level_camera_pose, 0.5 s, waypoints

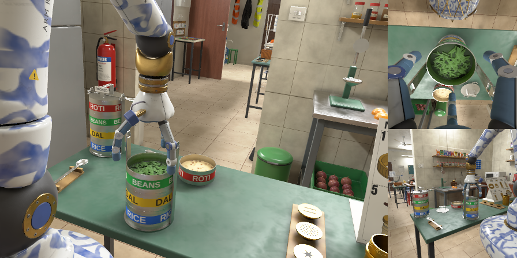R -69 310 613, 0 100 0, -66 0 75, 130, tips 0 -73 146, 63 36 147, -63 36 147. Base. Camera 474, 3 37 93, 100 -9 0
R483577403500600500434500575130t500500500i500500500m500500500 B500500500

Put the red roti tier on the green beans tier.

R490557416500600500434500575130 B499499500
